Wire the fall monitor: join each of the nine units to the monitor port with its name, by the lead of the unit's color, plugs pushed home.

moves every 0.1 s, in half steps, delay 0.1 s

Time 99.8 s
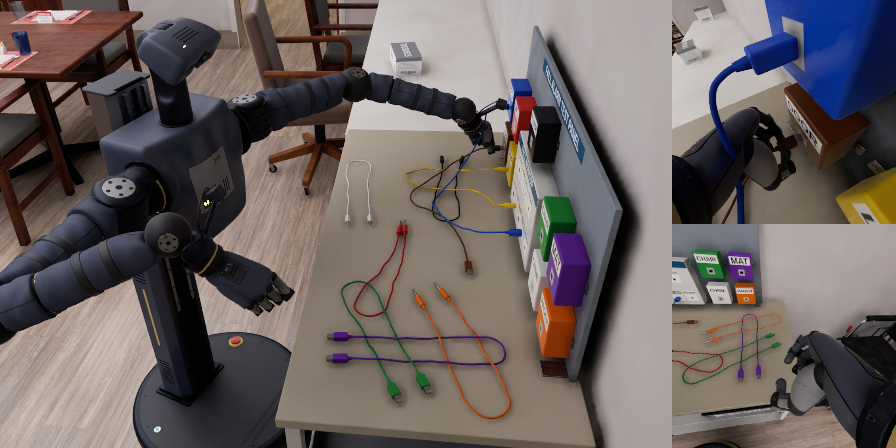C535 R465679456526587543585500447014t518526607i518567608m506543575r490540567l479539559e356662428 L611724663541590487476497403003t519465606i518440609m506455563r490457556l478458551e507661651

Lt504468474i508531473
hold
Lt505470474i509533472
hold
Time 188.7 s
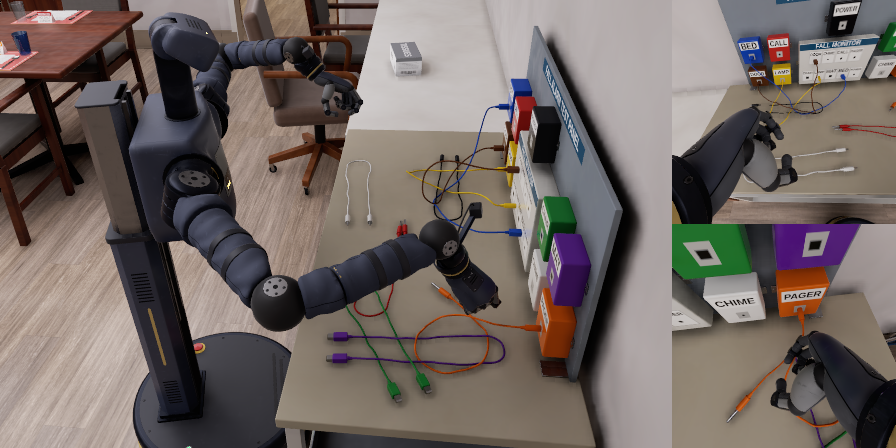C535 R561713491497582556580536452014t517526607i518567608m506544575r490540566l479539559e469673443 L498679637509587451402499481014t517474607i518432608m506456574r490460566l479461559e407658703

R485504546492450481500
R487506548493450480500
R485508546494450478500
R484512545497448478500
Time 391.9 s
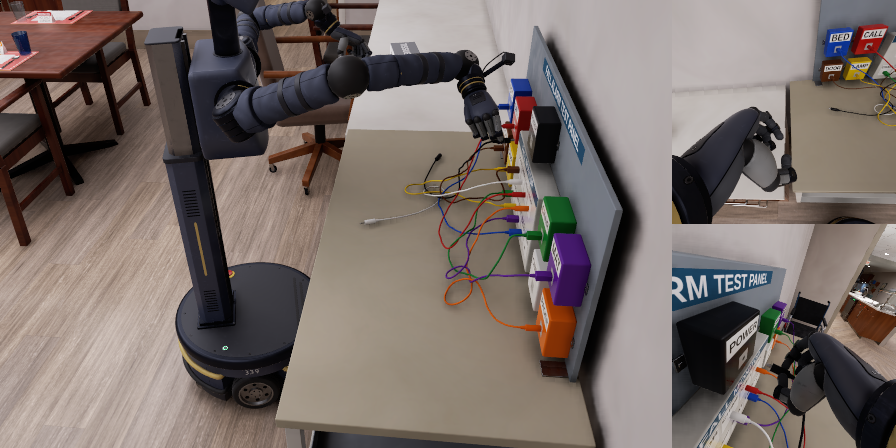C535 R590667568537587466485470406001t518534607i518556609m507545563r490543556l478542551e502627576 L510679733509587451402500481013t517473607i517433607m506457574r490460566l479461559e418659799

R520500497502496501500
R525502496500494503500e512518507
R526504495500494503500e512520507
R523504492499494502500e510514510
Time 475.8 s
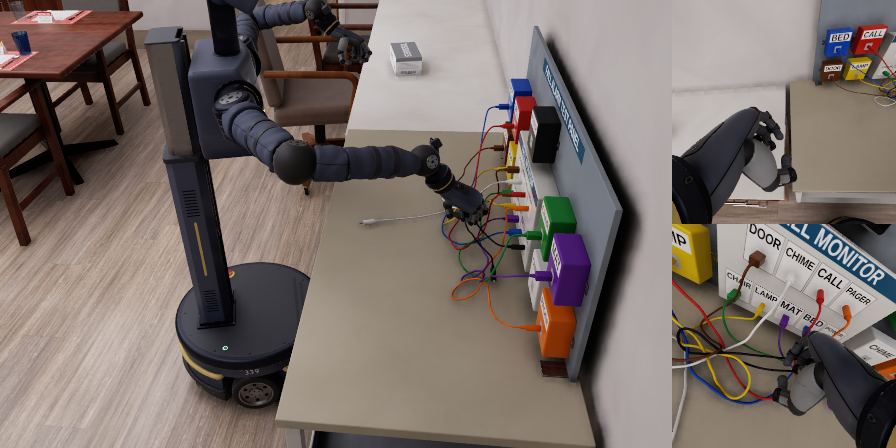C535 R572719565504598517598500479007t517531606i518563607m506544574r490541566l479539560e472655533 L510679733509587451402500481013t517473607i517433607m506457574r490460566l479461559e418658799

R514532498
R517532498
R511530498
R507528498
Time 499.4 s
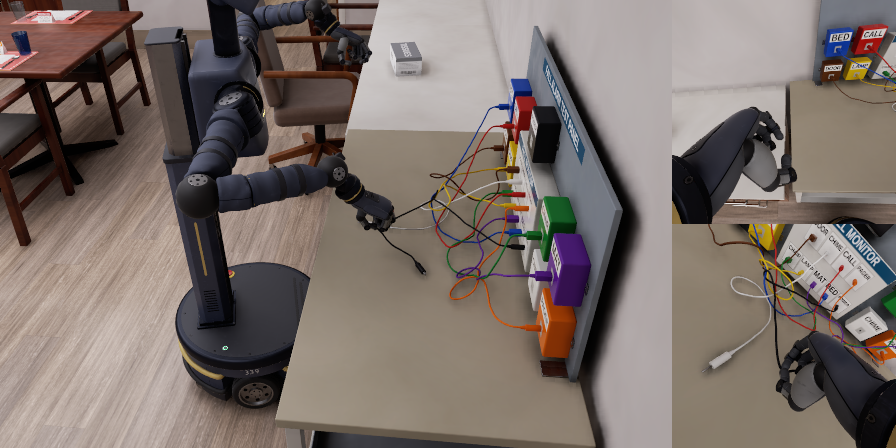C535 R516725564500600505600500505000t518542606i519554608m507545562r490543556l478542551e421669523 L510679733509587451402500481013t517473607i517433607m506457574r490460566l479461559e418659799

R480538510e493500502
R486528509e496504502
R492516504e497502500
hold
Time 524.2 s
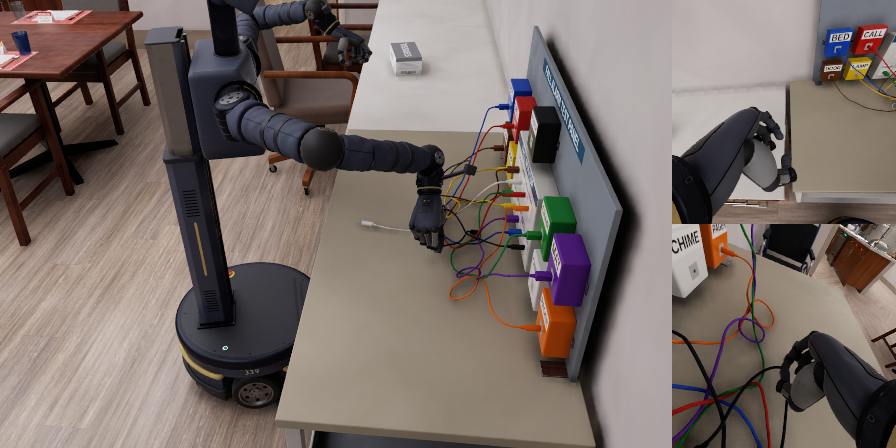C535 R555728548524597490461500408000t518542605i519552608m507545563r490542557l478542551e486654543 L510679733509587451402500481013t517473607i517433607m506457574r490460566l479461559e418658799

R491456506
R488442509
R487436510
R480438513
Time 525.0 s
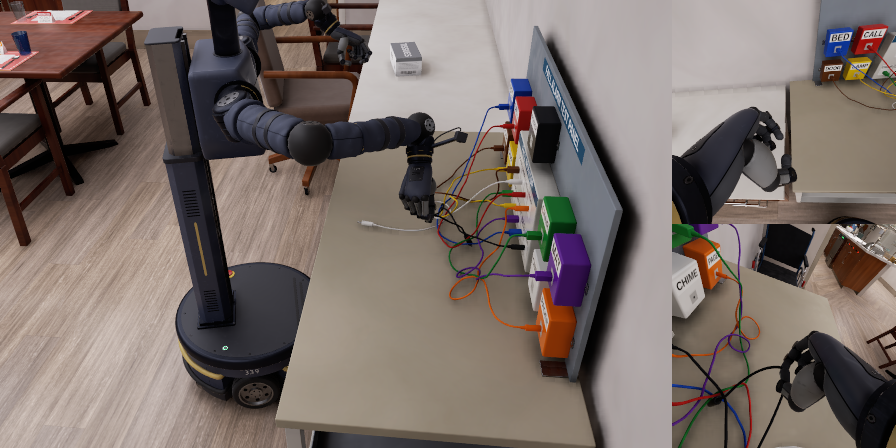C535 R548707552524597490462500408000t518542605i519552608m507545563r490542556l478542551e480648539 L510679733509587451402500481013t517473607i517433607m506457574r490460566l479461559e418658799

R443498530e480496487
R442514527
R445526524
R447536521
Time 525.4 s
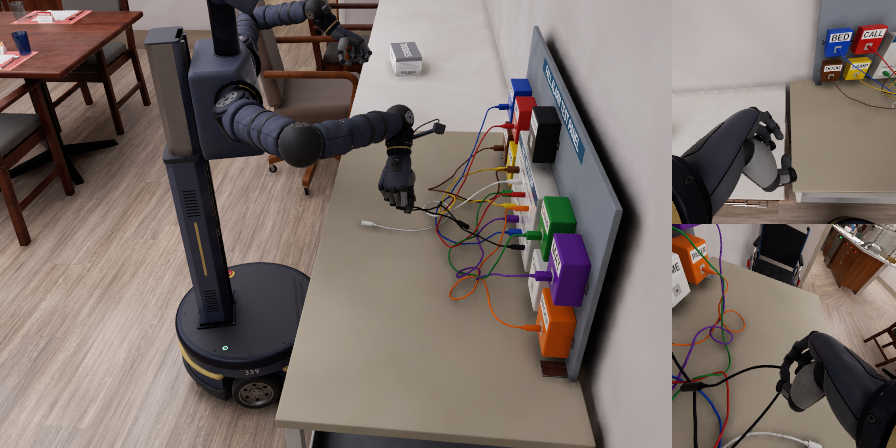C535 R535706559524596490462500408000t518542605i519552608m507545563r490542556l478542551e475647536 L510679733509587451402500481013t517473607i517433607m506457574r490460566l479461559e418658799

R451542519
R454548515
R456548512
R456550512
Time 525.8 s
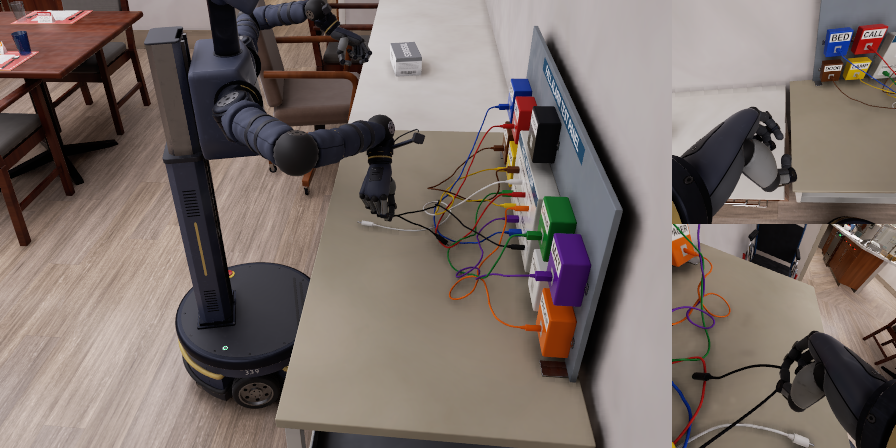C535 R525715563524596490461500408000t518542605i519552608m507545563r490542556l478542551e473651534 L510679733509587451402500481013t517473607i517433607m506457574r490460566l479461559e418658799

R457552511
R463548510
R468544506
R475538506
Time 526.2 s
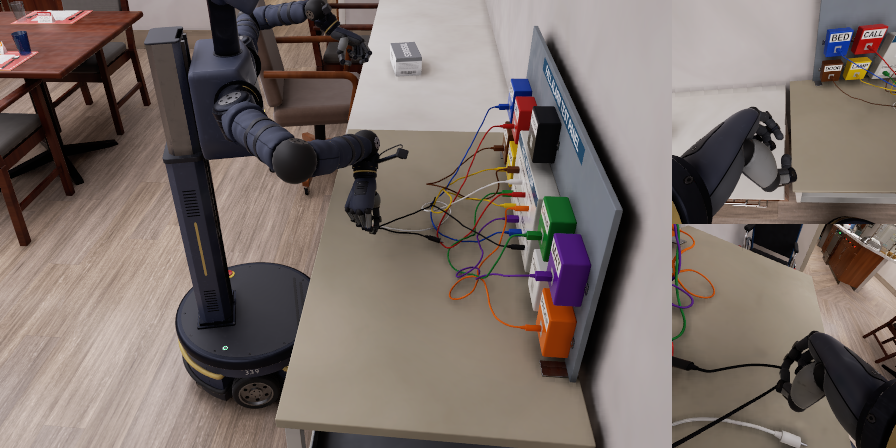C535 R516726565524597490461500408000t518542605i519552608m507545563r490542556l478542551e472655533 L510679733509587451402500481013t517473607i517433607m506457574r490460566l479461559e418658799

R480530503e505504504
R489516502
hold
hold
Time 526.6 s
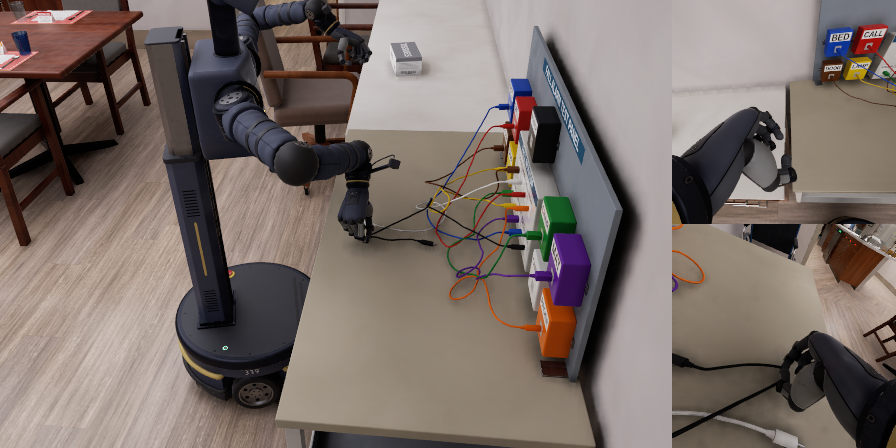C535 R512732566524597490461500408000t518542605i519552608m507545563r490542556l478542551e473656533 L510679733509587451402500481013t517473607i517433607m506457574r490460566l479461559e418659799

hold
hold
hold
hold
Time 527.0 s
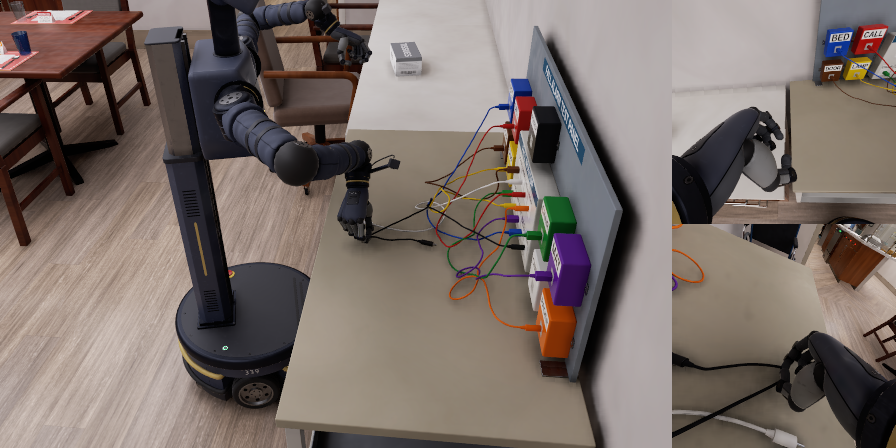C535 R512732566524597490461500408000t518542605i519552608m507545563r490542556l478542551e473656533 L510679733509587451402500481013t517473607i517433607m506457574r490460566l479461559e418659799

R498502499t506528474i508471470
R498504499t504521483i506477481m500499503r500499502l500499501
R501504498t501502496i501498495m500498507r500498507l501498505
R503500500t500497501i500503500m500500507r500499506l500499505
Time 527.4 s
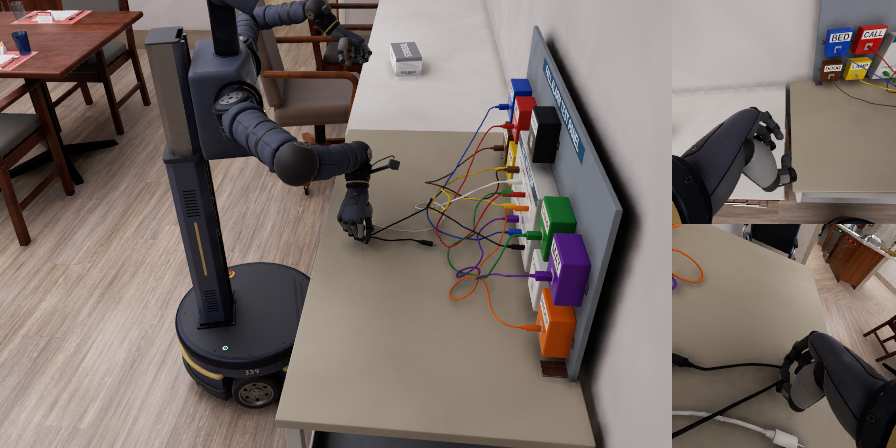C535 R512733566524597490461500408000t518542605i519551608m507544564r490542557l478541552e473657533 L510679733509587451402500481013t517473607i517433607m506457574r490460566l479461559e418659799

R502494501t499487501i498514500m500500505r500499504l500499504
R500488500t499489503i498509502m499500506r500500502
R501480498t499486501i498513500r500500502l500500502
R503472500t499486500i499509500m500500502r500500502l501500502
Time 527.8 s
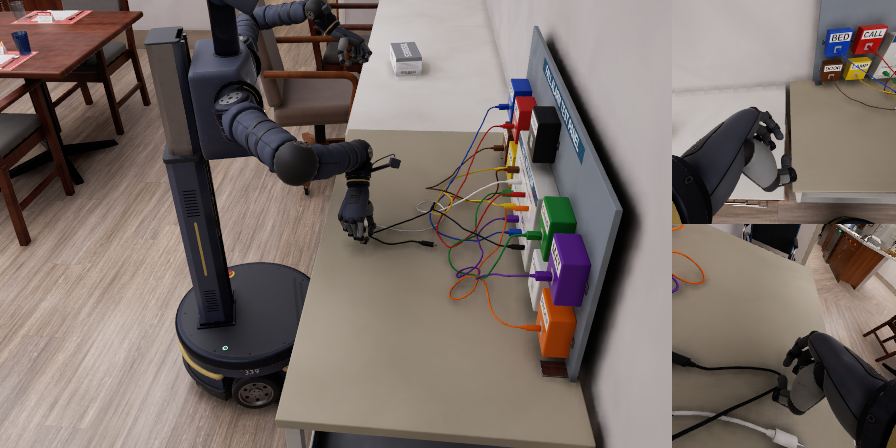C535 R512731566524597490461500408007t517530607i518562608m506543573r490540563l478540557e473656533 L510679733509587451402500481013t517473607i517433607m506457574r490460566l479461559e418659799

R509456502t499488498m500500501r500500502
R516438502t500495499i500502500r500500502
R530422507t500503500l500500501
R543416512t500503500i500497500l500499501
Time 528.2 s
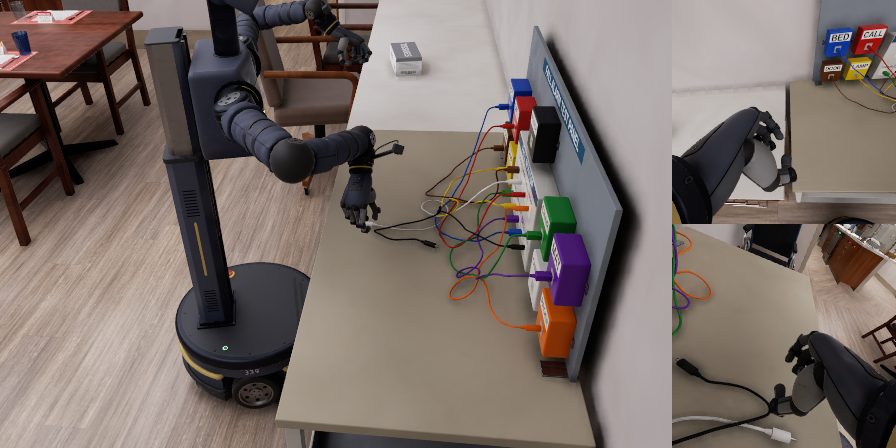C535 R515720566524597490461500408023t517518606i517570608m506543575r490540566l479540558e471654532 L510679733509587451402500481013t517473607i517433607m506457574r490460566l479461559e418659799

R554420518t500504500e529460522
R558430523t500505500e536454529
R552450524t500501500e536452535
R540470520t500505499i501494498m500500498r500500499l501500499e528462529
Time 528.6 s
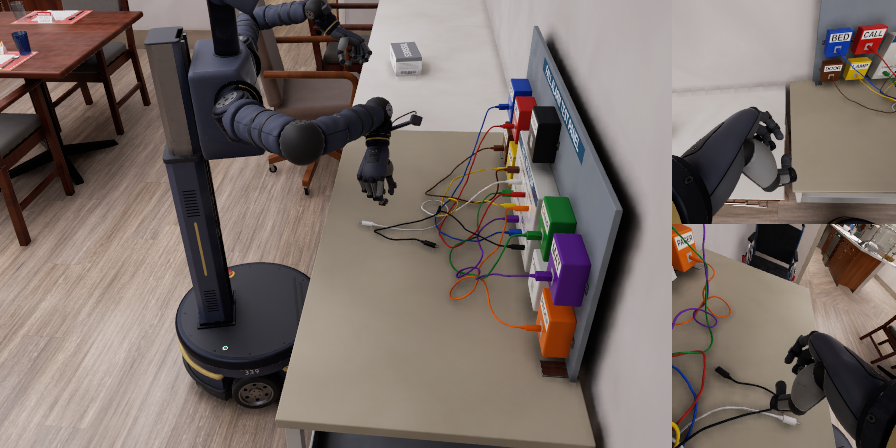C535 R526704570524597490461500408016t517524606i517568608m506543575r490540566l478539559e476646537 L510679733509587451402500481013t517473607i517433607m506457574r490460566l479461559e418658799

R523486510t500502500i500499500m500501500r501500500l501500500e515478516
Rt501504499i501496499m500501499r500500499
Rt500500501i499503501m500500501r500500501
hold
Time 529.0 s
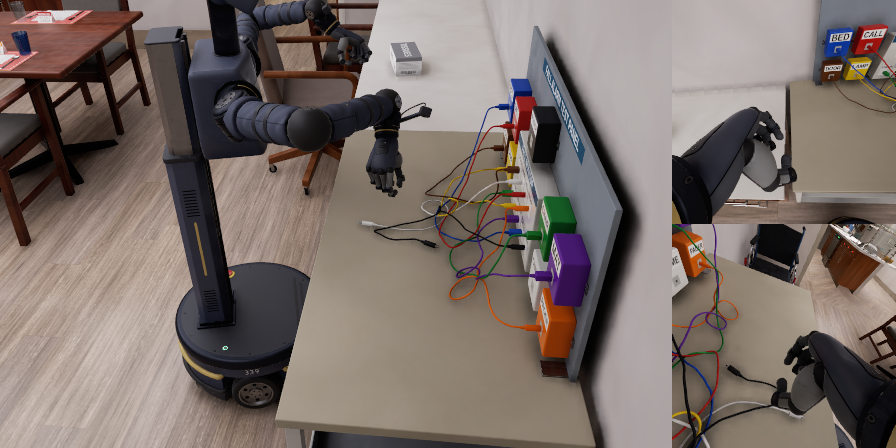C535 R530701572524597490461500408012t517527606i518565607m506544574r490540566l479539559e480641541 L510679733509587451402500481013t517473607i517433607m506457574r490460566l479461559e418658799

hold
Ri500501500 B500500497
B500500491
B500500483
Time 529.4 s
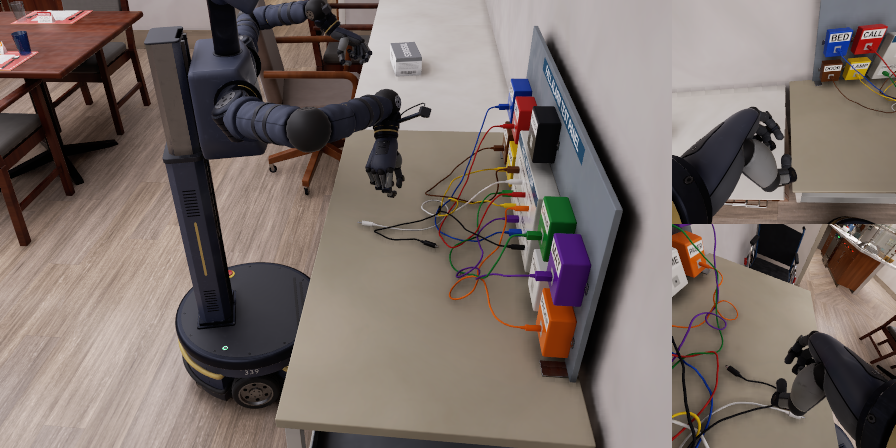C535 R530701572524597490461500408014t517526607i517568608m506543574r490540566l479539559e480641541 L510679733509587451402500482013t517473607i517433607m506457574r490460566l479461559e418658799

B500500475
R498500499 L500500497 B500500469
R498500499 B500500463
L501500498 B500500457
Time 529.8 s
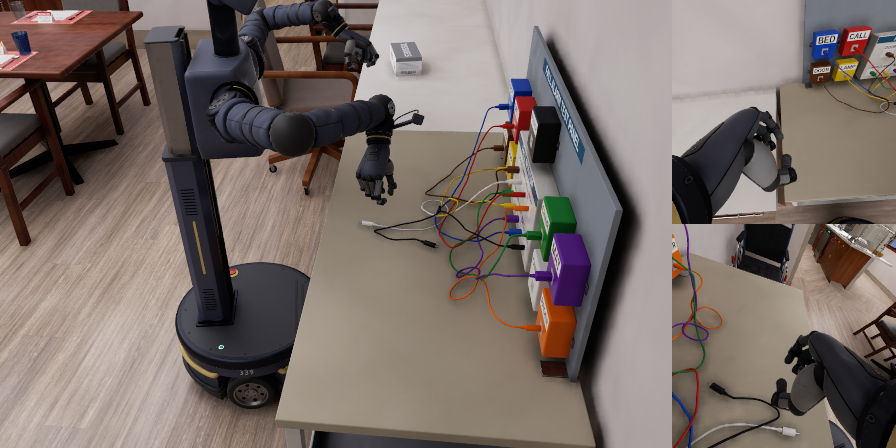C535 R522701562523597488454500411014t517526607i517568608m506543574r490540566l479539559e472641536 L516679725505587450401500489013t517473607i517433607m506457574r490460566l479461559e427658798

B500500451
R500500497 B500500446
B500500441
R498500499 B500500436
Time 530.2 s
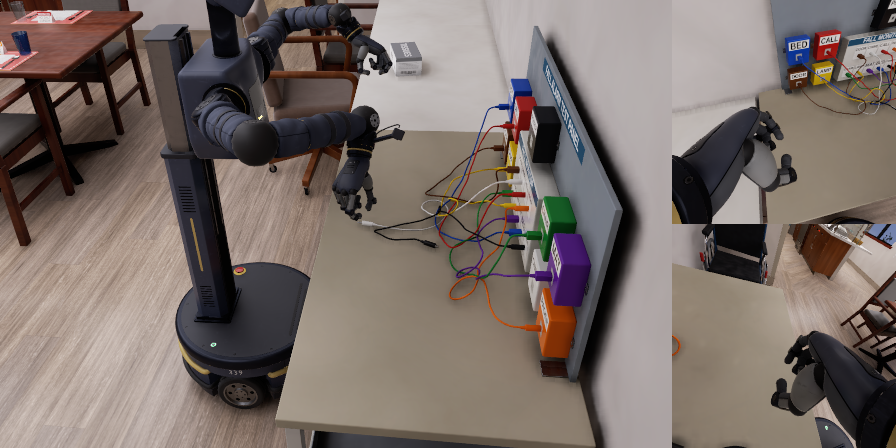C535 R506701546521597485441500419014t517526607i517568608m506543574r490540566l479539559e453641528 L525679707498587450400500505013t517473607i517433607m506457574r490460566l479461559e448658794

B500500432
L500500497 B500500428
B500500425
B500500422
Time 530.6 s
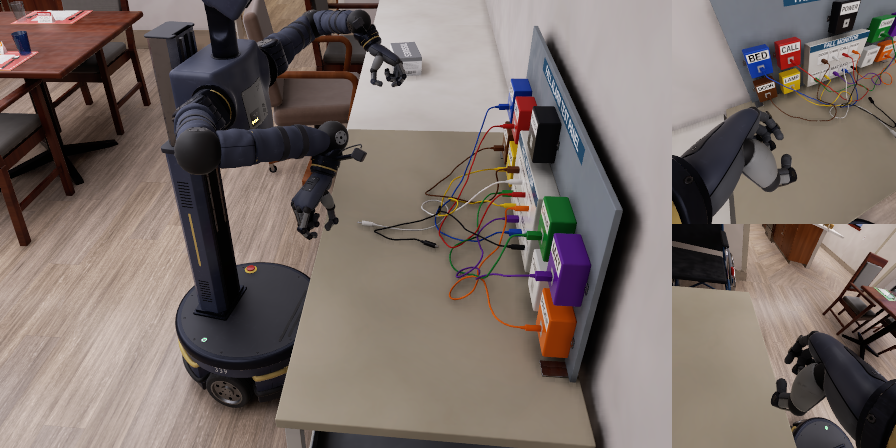C535 R480701528517597481425500434014t517526607i517568608m506543574r490540566l479539559e426641521 L532679682487587452403500526013t517473607i517433607m506457574r490460566l479461559e474658783

B500500419
R497500500 B500500417
B500500416
B500500415
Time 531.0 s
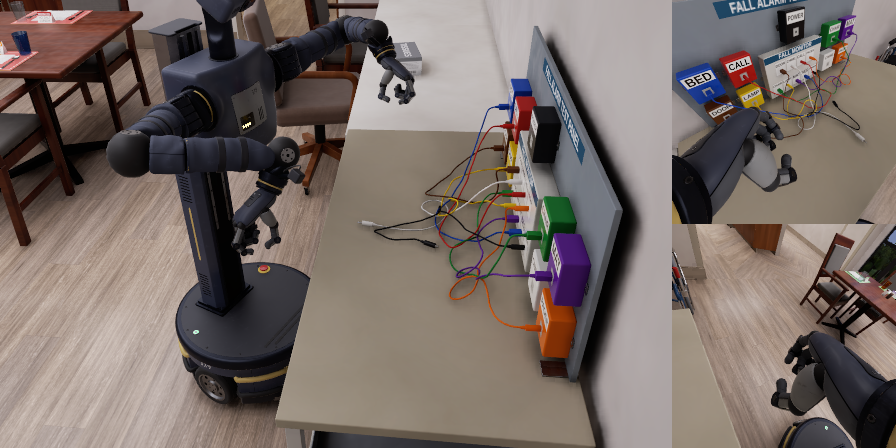C535 R446701514512597477411500454014t517526607i517568608m506543574r490540566l479539559e392641521 L534679651476587456413500548013t517473607i517433607m506457574r490460566l479461559e503658763

B500500415
R500498500 B500500416
B500500417
B500500418
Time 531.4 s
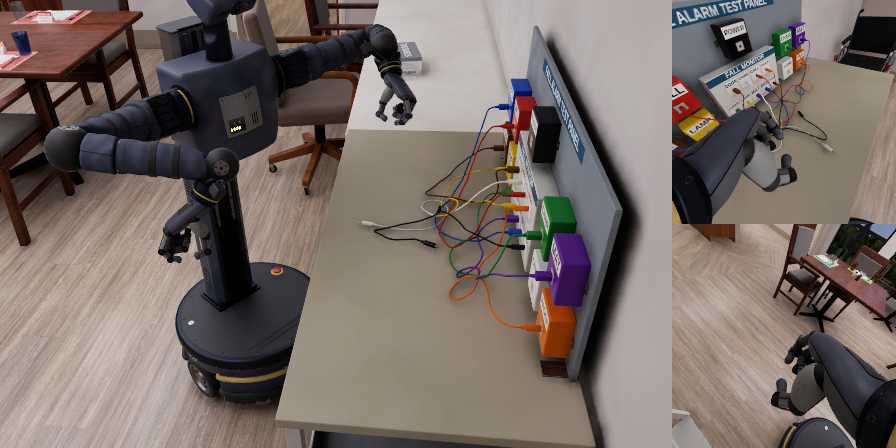C535 R408701509506597475402500478014t517526607i517568608m506543574r490540566l479539559e357641530 L528679619465587464428500569013t517473607i517433607m506457574r490460566l479461559e526658736

B500500420
B500500423
B500500427
B500500431
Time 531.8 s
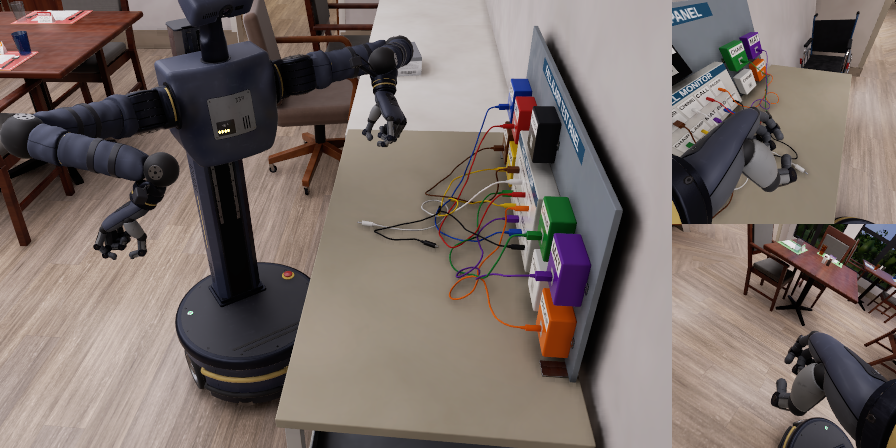C535 R373701514500597474400500502014t517526607i517568608m506543574r490540566l479539559e328641546 L515679592458587473446500584013t517473607i517433607m506457574r490460566l479461559e541658705

B500500435
B500500439
L502498501 B500500444
R503500500 B500500450
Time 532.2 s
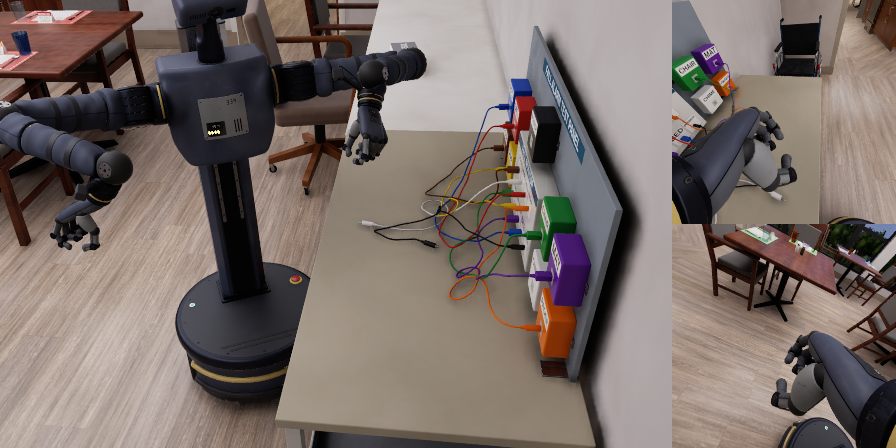C535 R345701523495597475402500521014t517526607i517568608m506543574r490540566l479539559e307641564 L500679572453587482463500593013t517473607i517433607m506457574r490460566l479461559e548658678

B500500456
B500500462
B500500468
L500500503 B500500475
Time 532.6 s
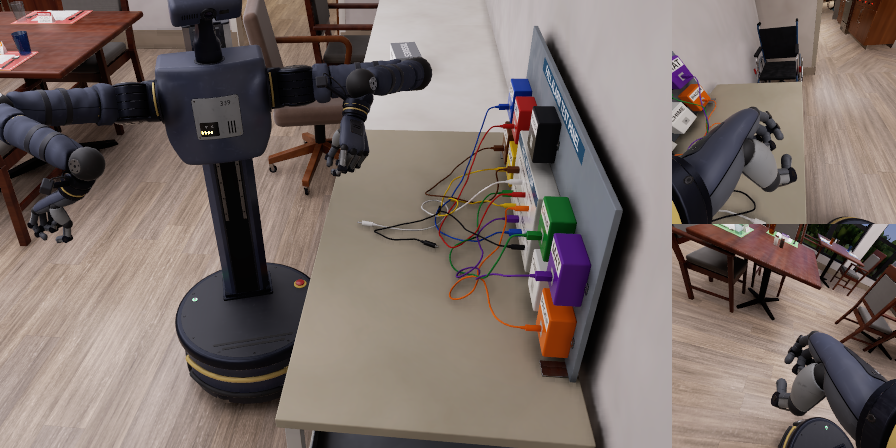C535 R329701532491597476406500533014t517526607i517568608m506543574r490540566l479539559e295641579 L488679561452587488476500597013t517473607i517433607m506457574r490460566l479461559e549658658

B500500482
L502500501 B500500488
R503500500
B507500499
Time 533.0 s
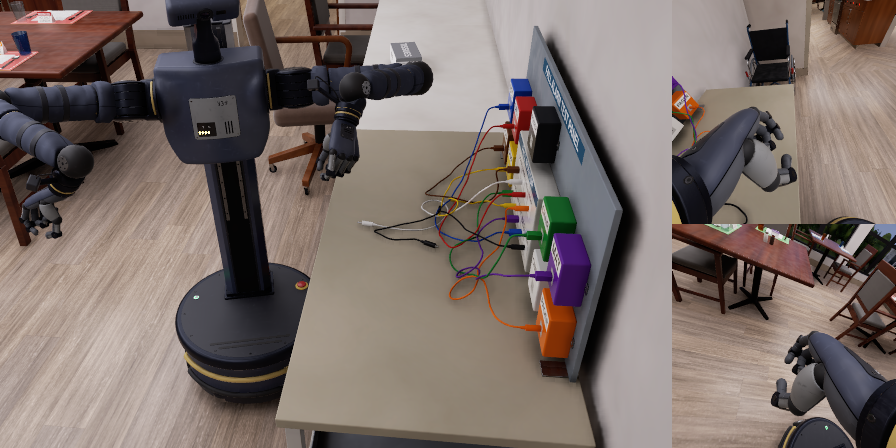C535 R322701537490597476408500538014t517526607i517568608m506543574r490540566l479539559e291641586 L484679558451587490481500598013t517473607i517433607m506457574r490460566l479461559e549658650

B520500500
B535500500
B547500500
L502504491 B555500500
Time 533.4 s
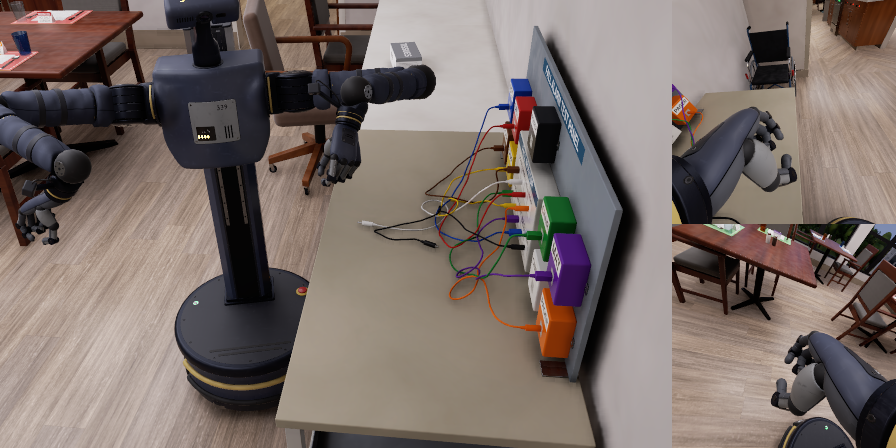C535 R324701527490596476408500538014t517526607i517568608m506543574r490540566l479539559e292641578 L485679548451587490481500598013t517473607i517433607m506457574r490460566l479461559e550658642

B558500499
B557500499
B551500499
B540500499
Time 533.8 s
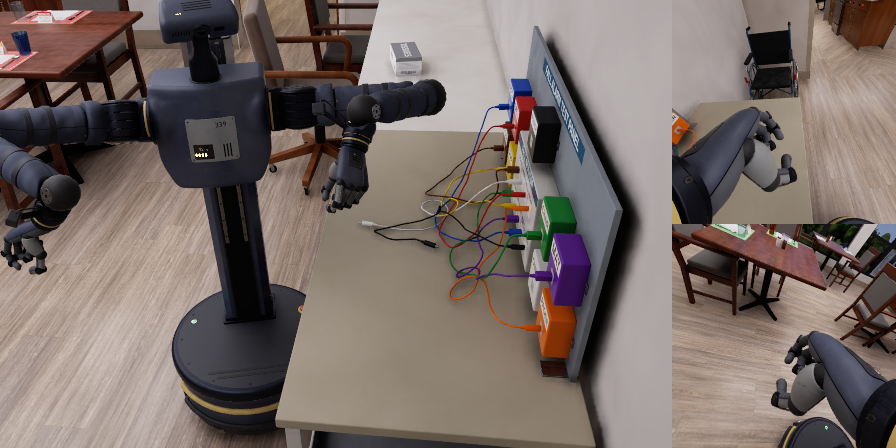C535 R327701502490597476408500538014t517526607i517568608m506543574r490540566l479539559e294641554 L488679522451587491481500598013t517473607i517433607m506457574r490460566l479461559e553658618

B527500499
B512500500
B502500503
B498500510
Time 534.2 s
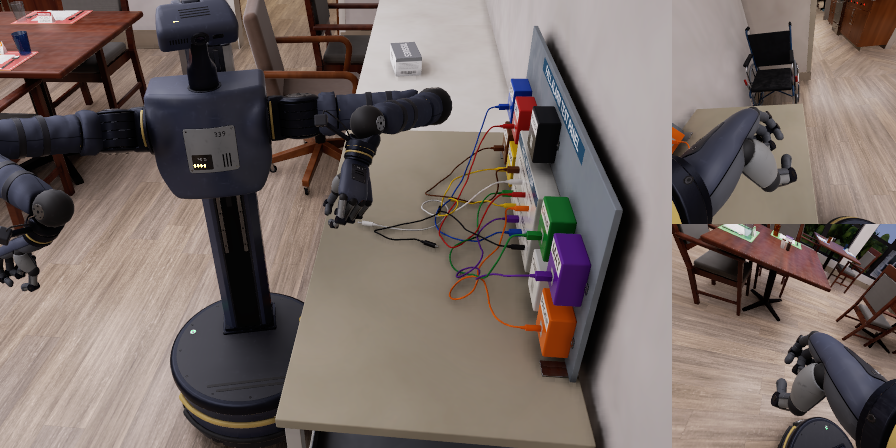C535 R328701491490597477408500538014t517526607i517568608m506543574r490540566l479539559e296641542 L489679512451587491481500598013t517473607i517433607m506457574r490460566l479461559e554658605

B499500518
B500500526
R504500495 B501500533
L502500501 B500500541
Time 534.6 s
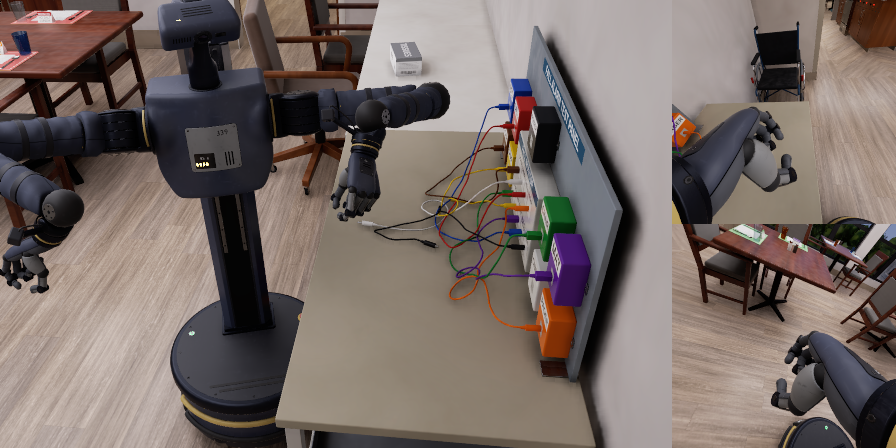C535 R335701487492597476406500533014t517526607i517568608m506543574r490540566l479539559e299641537 L494679518452587488475500597013t517473607i517433607m506457574r490460566l479461559e554658612

B500500547
B500500553
L502500501 B500500558
R501500498500498500500 B500500564
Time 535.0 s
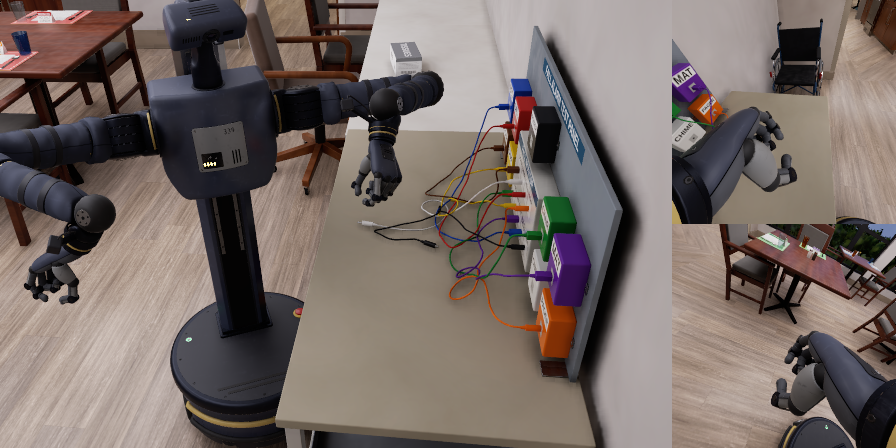C535 R355701477495597475402500519014t517526607i517568608m506543574r490540566l479539559e311641521 L508679531454587481461500592013t517473607i517433607m506457574r490460566l479461559e553658631

B500500568
R502500501 B500500573
B500500576
B500500579
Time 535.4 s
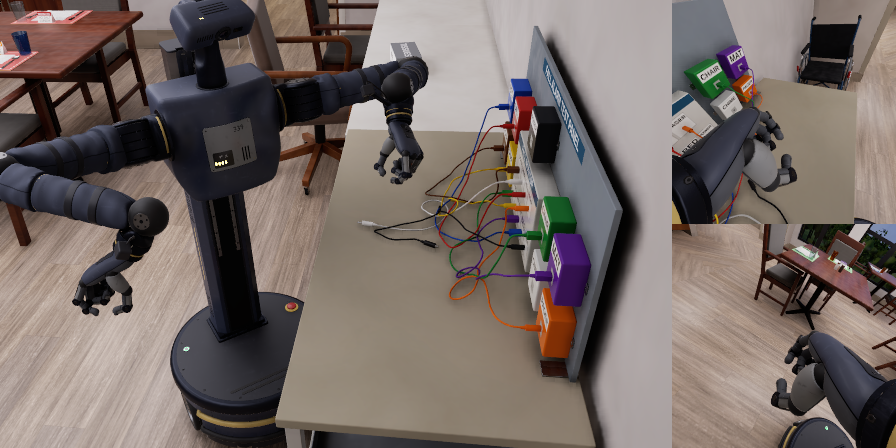C535 R385701468501597474400500497014t517526607i517568608m506543574r490540566l479539559e332641502 L524679553459587471443500582013t517473607i517433607m506457574r490460566l479461559e547658660

B500500581
L499500502 B500500583
R500498500 B500500584
B500500584
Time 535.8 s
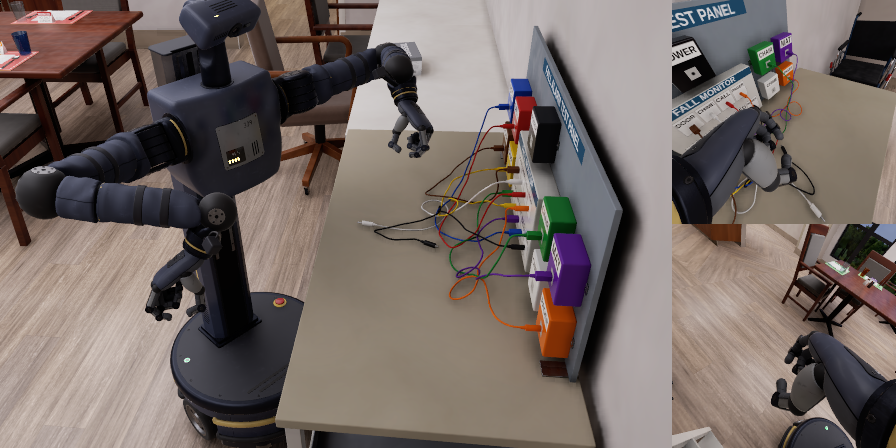C535 R422701465507597475404500472014t517526607i517568608m506543574r490540566l479539559e362641486 L535679582467587462424500565013t517473607i517433607m506457574r490460566l479461559e532658691

B500500584
B500500582
B500500580
B500500577
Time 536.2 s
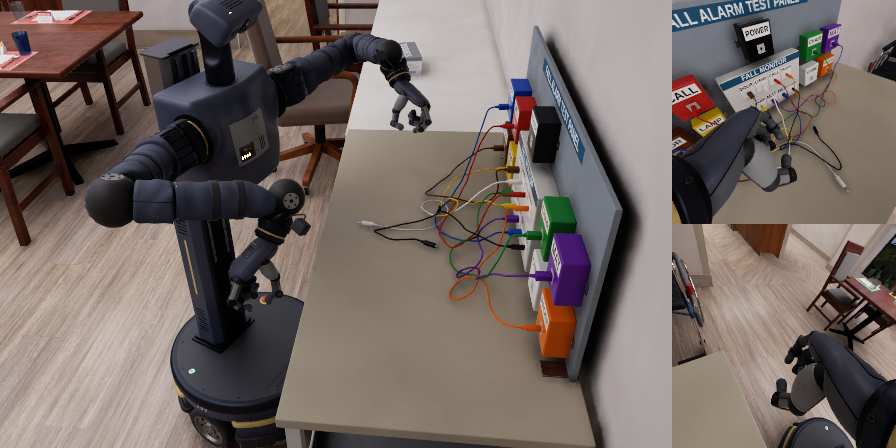C535 R459701472513597478414500449014t517526607i517568608m506543574r490540566l479539559e396641477 L540679613478587455410500544013t517473607i517433607m506457574r490460566l479461559e509658718

B500500574
B500500569
B500500564
B500500559
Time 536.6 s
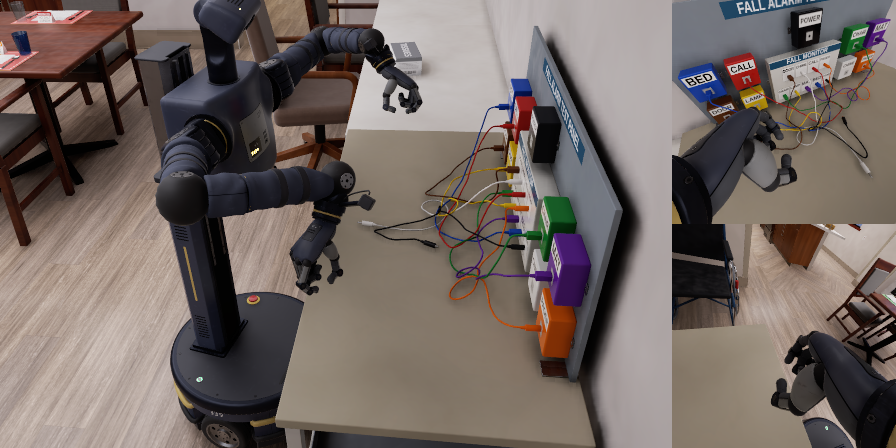C535 R489701485518597481427500432014t517526607i517568608m506543574r490540566l479539559e427641477 L537679640488587451403500524013t517473607i517433607m506457574r490460566l479461559e483658737

R498500499 B500500554
B500500548
R498500499 B500500541
L501500498 B500500534
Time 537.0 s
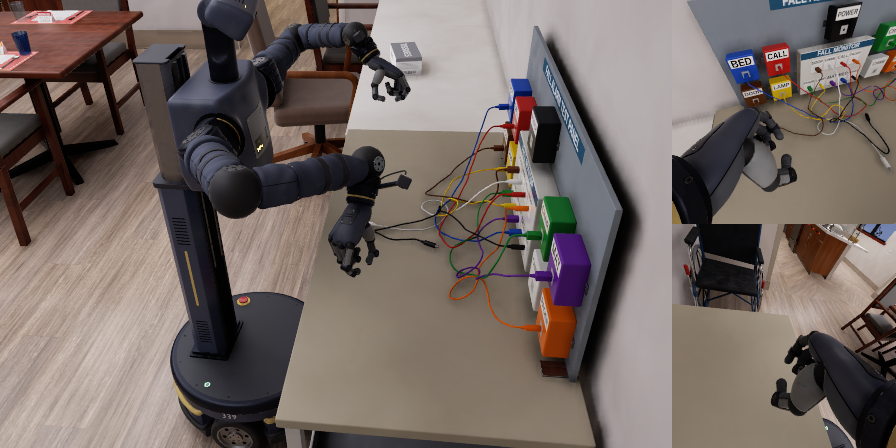C535 R508701499520597484439500421014t517526607i517568608m506543574r490540566l479539559e450641481 L531679660496587450400500508013t517473607i517433607m506457574r490460566l479461559e462658746

R498500499 B500500527
L500500497 B500500519
R498500499 B500500511
R497500498500502500500 L500500497
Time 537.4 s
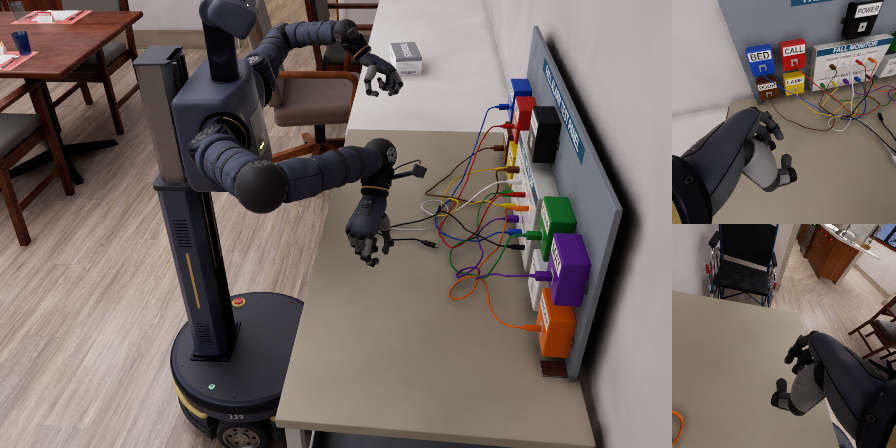C535 R516701506522597486445500417014t517526607i517568608m506543574r490540566l479539559e461641484 L528679668500587450400500501013t517473607i517433607m506457574r490460566l479461559e451658750

hold
hold
hold
R502500504
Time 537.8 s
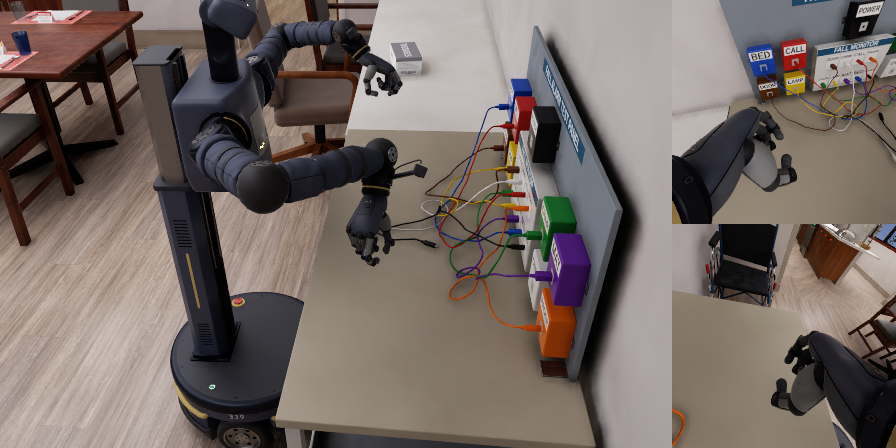C535 R516701506521597485444500417014t517526607i517568608m506543574r490540566l479539559e462641485 L527679668500587450400500501013t517473607i517433607m506457574r490460566l479461559e450658750

R512504527498500496500
R525510554496500495500
R535514576495498494500e572470554
R543516592493498490500e585466571
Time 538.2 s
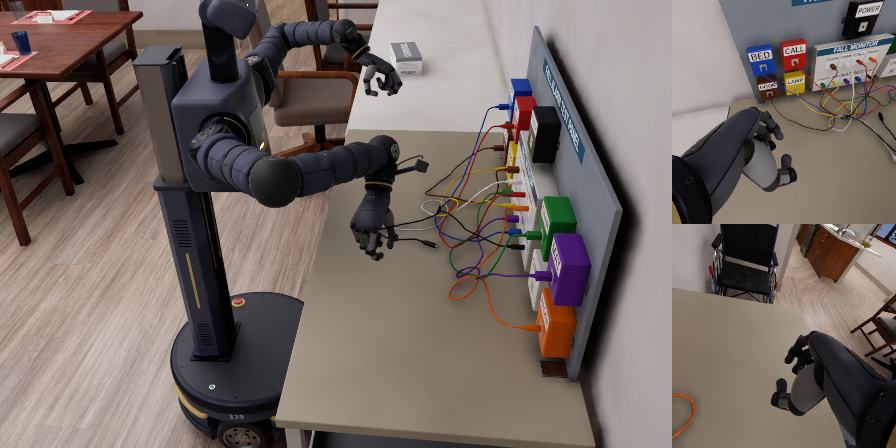C535 R520702513524596484444500417014t517526607i517568608m506543574r490540566l479539559e467640488 L527679668500587450400500501013t517473607i517433607m506457574r490460566l479461559e450658750

R546516602492500487500e589472584
R548518606494500488500e585474596
R548518606493500490500e581484605
R550518607493498490500
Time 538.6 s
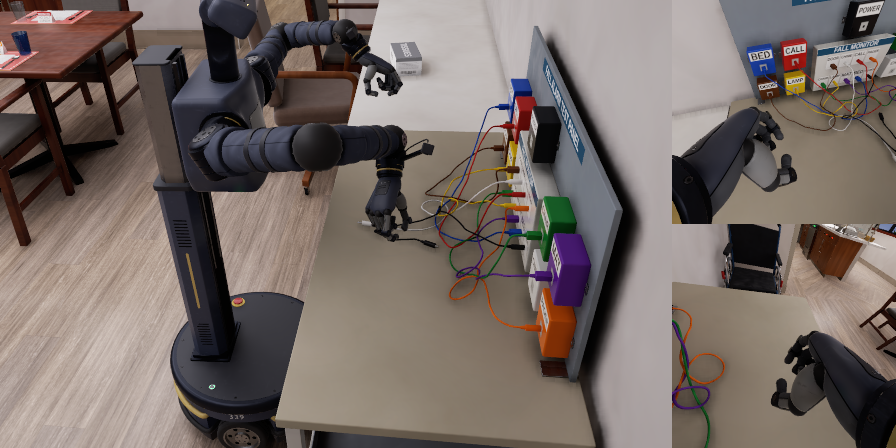C535 R530706535532592478445500417014t517526607i517568608m506543574r490540566l479539559e486633506 L527679668500587450400500501013t517473607i517433607m506457574r490460566l479461559e450658750

R551524605494498488500
R550532600494498488500
R547548577494498488500
R543564552496498489500
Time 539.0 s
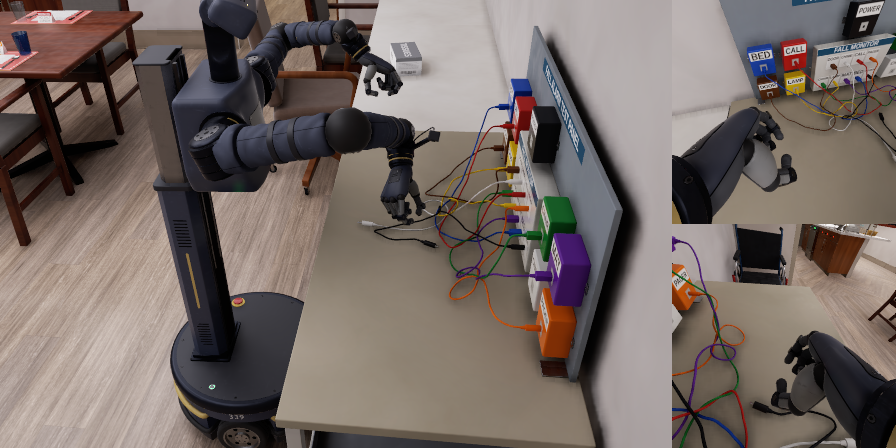C535 R542712558540588473445499416014t517526607i517568608m506543574r490540566l479539559e501637529 L528679668500587450400500501013t517473607i517433607m506457574r490460566l479461559e450658750

R532564524498500493500
R519550504500500497500
R510530497e506530502
R504516498
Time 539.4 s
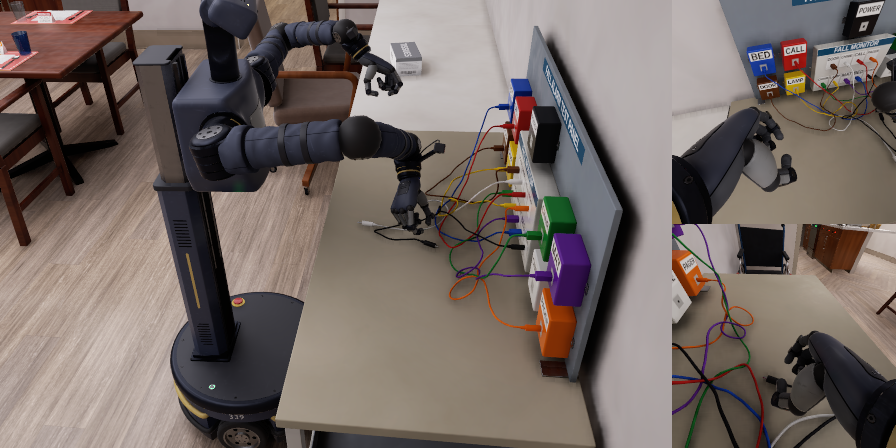C535 R548724562543586471445500416014t517526607i517568608m506543574r490540566l479539559e506646540 L528679668500587450400500501013t517473607i517433607m506457574r490460566l479461559e450658750

R501508498
hold
hold
hold
R508516496
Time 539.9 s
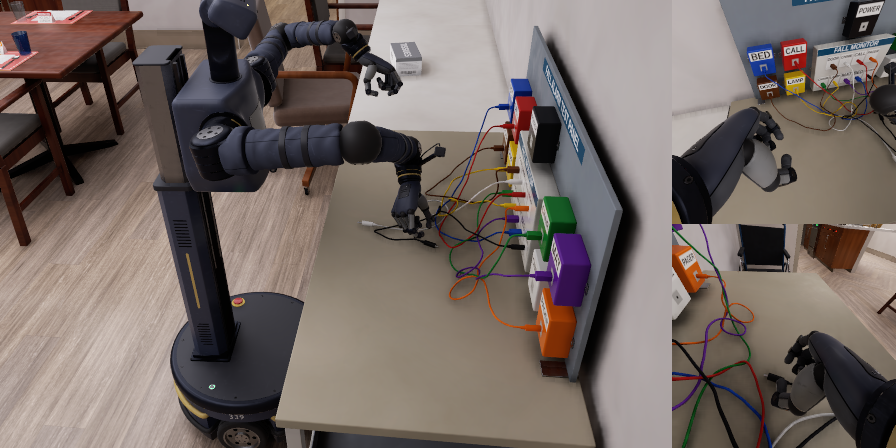C535 R548726562543586472445500416014t517526607i517568608m506543574r490540566l479539559e507649539 L528679668500587450400500501013t517473607i517433607m506457574r490460566l479461559e450658750

R513534492
R512540494500502500500
R505534496
R501524498
